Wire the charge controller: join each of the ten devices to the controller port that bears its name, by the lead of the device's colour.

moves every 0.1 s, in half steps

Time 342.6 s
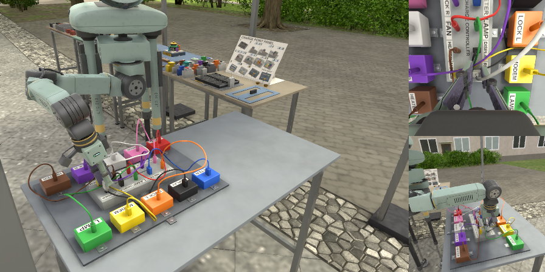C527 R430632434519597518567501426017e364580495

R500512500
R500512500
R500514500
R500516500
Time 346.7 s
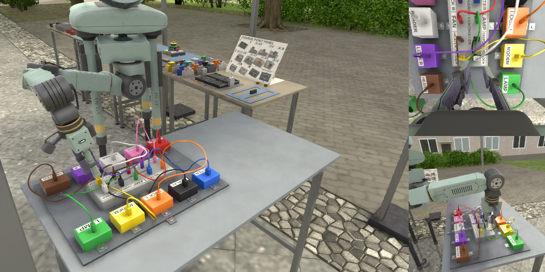C527 R422617428517597516567500426027e367574495

R458410492473500531500
R455422522466500538500
R436456546474500529500
R429496551489500512540e441498563
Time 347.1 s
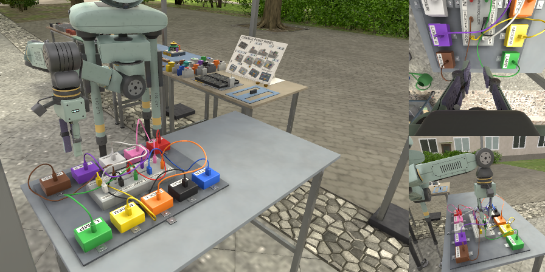C527 R412602431496600496567500426027e364559506

R449522533505500496540e453532529
R480526511511500488540
R496518502509500492535
R500506500
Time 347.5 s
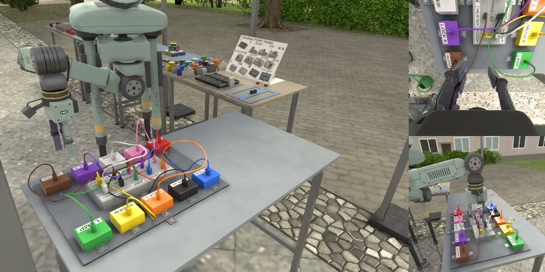C527 R405606435500600500567500426051e357564510

hold
hold
hold
hold
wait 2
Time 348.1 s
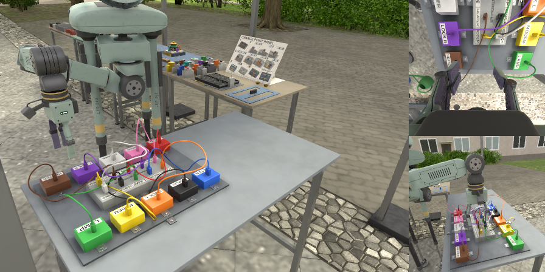C527 R405606435500600500567500426070e357564510

R510500494502500497460
R524502486506500494460
R536504482507500492460
R543504478508500491460
